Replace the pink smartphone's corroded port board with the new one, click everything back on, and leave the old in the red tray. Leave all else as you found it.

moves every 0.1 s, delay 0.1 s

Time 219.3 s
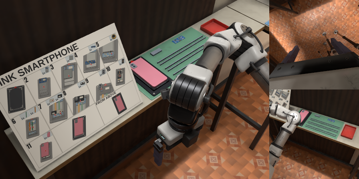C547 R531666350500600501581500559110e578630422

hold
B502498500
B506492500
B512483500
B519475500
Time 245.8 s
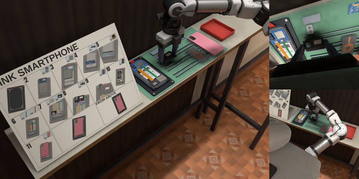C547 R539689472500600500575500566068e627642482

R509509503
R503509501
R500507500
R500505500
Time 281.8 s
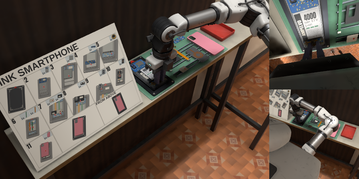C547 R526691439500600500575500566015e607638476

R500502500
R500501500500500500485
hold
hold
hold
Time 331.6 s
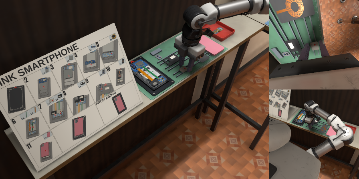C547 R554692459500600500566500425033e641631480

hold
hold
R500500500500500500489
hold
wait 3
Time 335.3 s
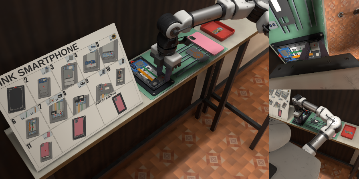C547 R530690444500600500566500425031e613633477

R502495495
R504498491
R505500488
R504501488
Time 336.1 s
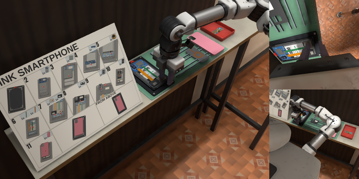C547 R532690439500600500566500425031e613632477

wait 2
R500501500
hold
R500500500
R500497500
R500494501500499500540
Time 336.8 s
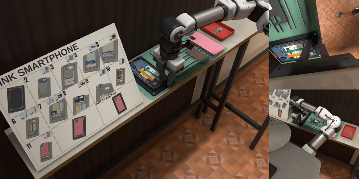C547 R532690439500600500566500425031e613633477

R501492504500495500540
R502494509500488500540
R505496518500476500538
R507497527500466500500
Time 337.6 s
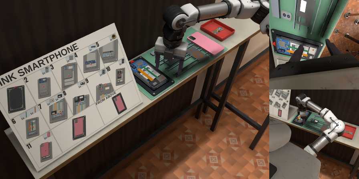C547 R536687453500600500598500483076e622639481

R508501531501459499500
R508502530501459500500
R508504528500462500500
R507505525500467500500
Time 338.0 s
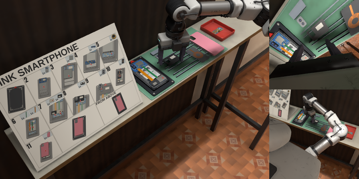C547 R540687466500600500592500540076e627644483

R505505518500476500500
R503505511501485500500
R501505505501493500500
R500504501
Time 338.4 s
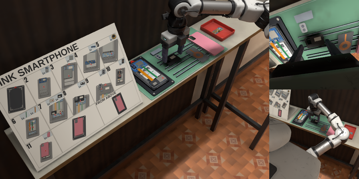C547 R542689473500600500576500565076e629647484

R500503500
R500501500500500500500
hold
hold
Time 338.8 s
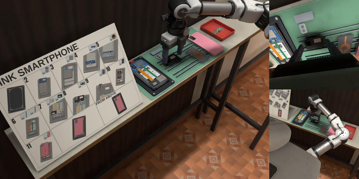C547 R542690473500600500575500566076e629647484

R500503500
R500506500
R500507500
R500505500
R500504500
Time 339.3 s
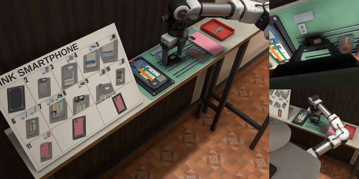C547 R541692473500600500575500566076e629648484

hold
hold
R500500500500500500487
hold
hold
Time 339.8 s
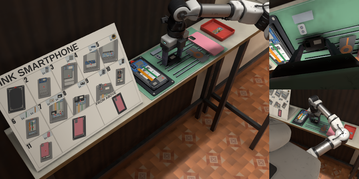C547 R542693473500600500575500566076e629648484

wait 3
R500500500500500500495
hold
hold
R500497499
R499493499
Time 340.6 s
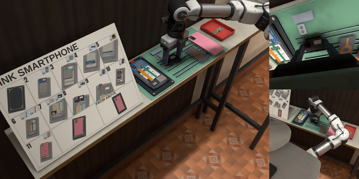C547 R542693473500600500575500566068e629648484

R493491498
R485491496
R470490491
R457490486
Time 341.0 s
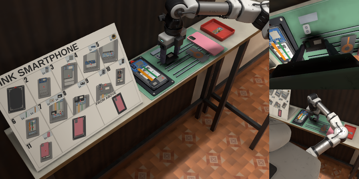C547 R535689471500600500575500566068e622646482

R450492484
R450495484
R454498486
R459501487
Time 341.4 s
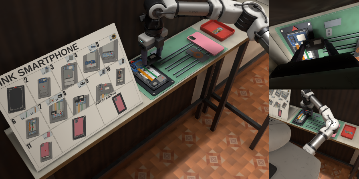C547 R515686464501600500575499566068e602644475

R470504491
R481506494
R491508498
R497508500
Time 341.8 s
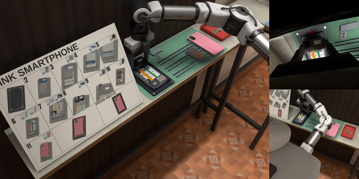C547 R507688462500600500575500566068e594644472

R500507500
R501505500
R500503500
R500502500
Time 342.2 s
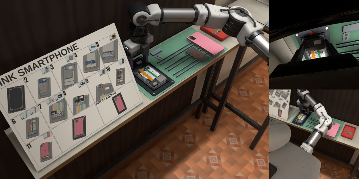C547 R506691462500600500575500566068e594646472

R500502500
hold
R500501500
R500500500499500500514
R500500500499500500506
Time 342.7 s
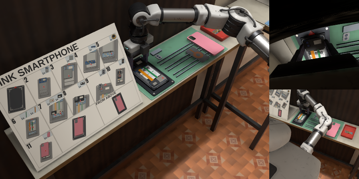C547 R506691462500600500575500566068e594646472

hold
hold
hold
hold
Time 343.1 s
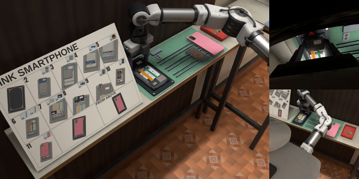C547 R506691462500600500575500566074e594646472

hold
hold
R500496500
R501493500
R504492503
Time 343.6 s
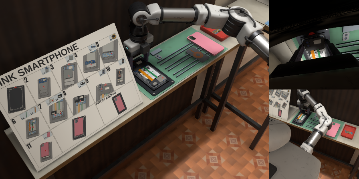C547 R506690462500600500575500566074e594645472

R509494507501500500460
R519496515500500500460
R528497521500500500460
R532499525
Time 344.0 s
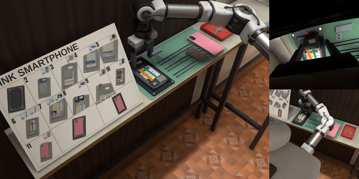C547 R513688467500600500575500566074e601644475

R532501524
R529504522500500499469
R526505520
R519506515
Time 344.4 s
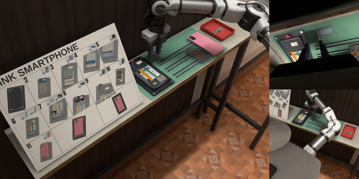C547 R525689476500600500575500566034e613645480

R512506509
R505506503
R501505501
hold
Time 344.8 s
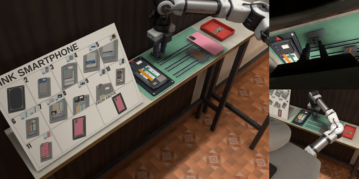C547 R529691479500600500575499566029e617646481

R500501500
hold
hold
R500505500
R500509500
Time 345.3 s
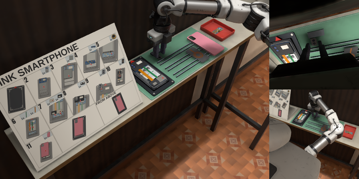C547 R529692479501600500575499566029e617647481

R500509501
R500506501
R500504500
R500503500
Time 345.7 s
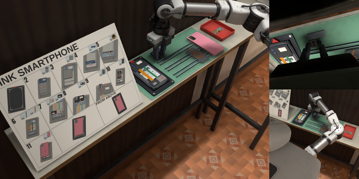C547 R529695479500600500575499566029e617648482

hold
R500501500
R500501500500500500489
hold
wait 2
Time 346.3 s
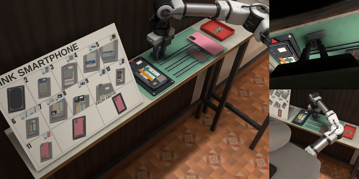C547 R529695479500600500575500566021e617648482

hold
hold
R500501500500500500497
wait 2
R500495500
R499490499
R494487496
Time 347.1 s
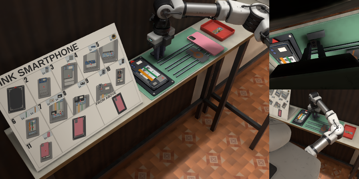C547 R529693479500600500575500566021e617647481

R488488492
R477489484
R468489476
R462491471
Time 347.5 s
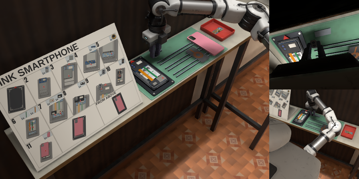C547 R520689473500600500575500566021e608645478

R462494472
R465498474
R469501477
R477503483
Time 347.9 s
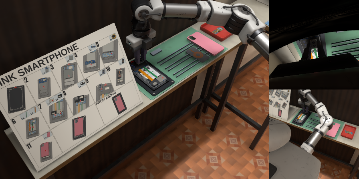C547 R506687462501600500575499566021e593644470

R486505490
R494505496
hold
R500503500
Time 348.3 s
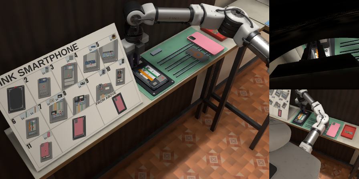C547 R502689459501600500575499566021e589644468

R500503500
R500503500
R500501500500500500506
hold
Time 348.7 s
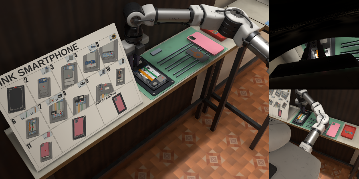C547 R502690459500600500575500566021e589645468

hold
hold
hold
hold
hold
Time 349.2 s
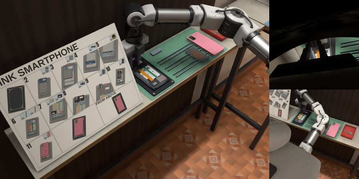C547 R502690459500600500575500566027e589645468

hold
R500497500
R501494501
R503494503
R506498506
R507500508
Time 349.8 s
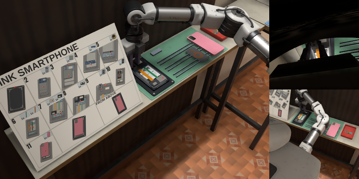C547 R503688460500600500575499566027e591644469

R507501508
R505502505
R502504502
R500504501
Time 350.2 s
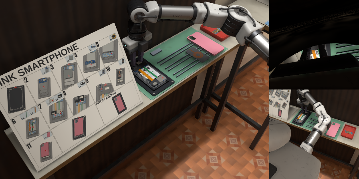C547 R505688463500600500575500566027e593644471

R500504500
hold
R500502500
hold
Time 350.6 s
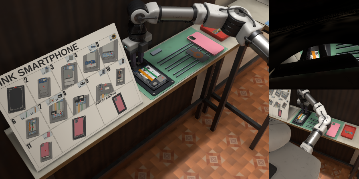C547 R505689463500600500575500566027e593645471

hold
R500498500
R501494500500500500531
R508491502
R518492505
R535494511e532501517
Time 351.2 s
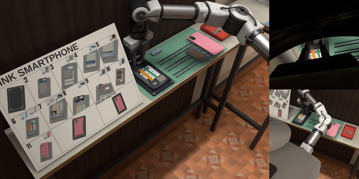C547 R508687463500600500575500566048e596643472

R549495515
R557496518
R559497518
R559499517e560489512
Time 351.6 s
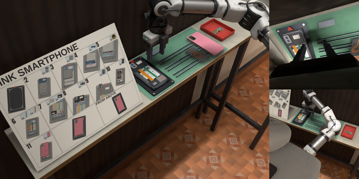C547 R530685470500600501575500566058e617644481

R559502517e561487507
R559503518
R558505518
R554507516
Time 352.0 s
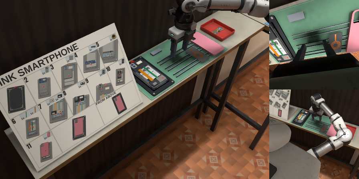C547 R554686477500600501575500566058e642642483

R547508514
R534508510
R521508507
R510507503
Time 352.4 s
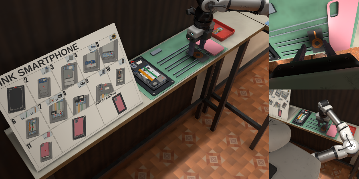C547 R569689481500600500575500566058e657645482

R503505501
hold
R500501500
hold
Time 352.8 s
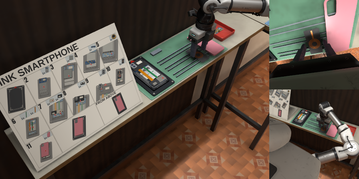C547 R570691482500600500575500566058e658645482

hold
R500503500
R500506500
R500506500
R500504500
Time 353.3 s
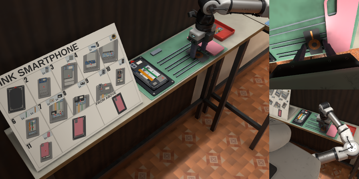C547 R570693482500600500575500566058e658646482

R500503500
hold
R500501500
R500500500500500500488
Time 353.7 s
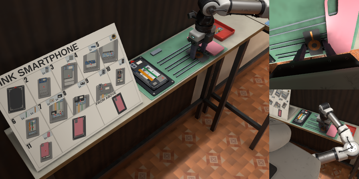C547 R570693482500600500575500566058e658647482

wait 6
R500500500500500500495
hold
hold
R500497500
R499493499
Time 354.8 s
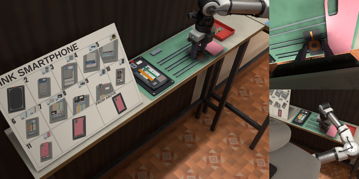C547 R570693482500600500575500566049e658646482

R493491496
R485491491
R471491483
R459491476
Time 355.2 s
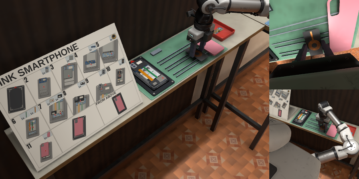C547 R566690479500600500575500566049e652644483

R452492472
R452493472
R452495472
R452497471
